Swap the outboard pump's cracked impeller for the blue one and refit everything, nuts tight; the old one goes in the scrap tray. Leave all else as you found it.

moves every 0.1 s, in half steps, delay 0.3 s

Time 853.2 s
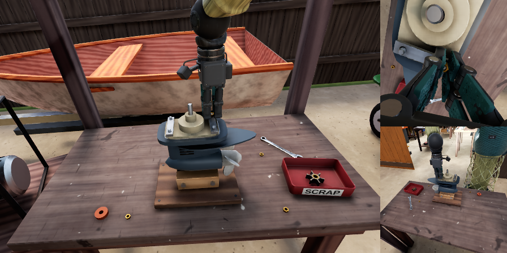C534 R510570372500600500499500600007e554443285

R498502501502612499500e448456517
R498502501499612498500
R498502501500612500500e441460521
R498502501500612500500
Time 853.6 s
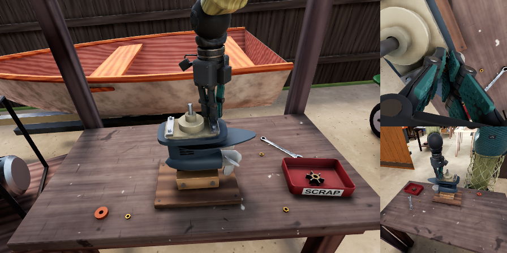C534 R510570372499600500574501567007e545434288

R498502501499612498500e429460524
R498502501499610498500
R498502501500612500500
R498502501500612500500e423472527
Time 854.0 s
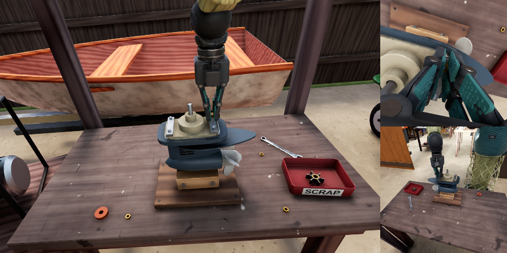C534 R510570372499600500599501490007e533426292

R498502501499612498500
R498502501501610497500e422480525
R498502501501610497500
R498502501500612500500
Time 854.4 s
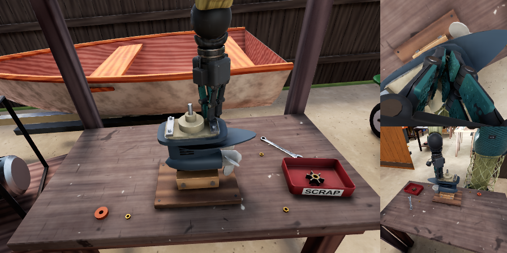C534 R510570372499600500559500419007e517419297

R498502501500612500500
R498502501500610500500
R498502501500610500500e426500523
R498502501502586499500
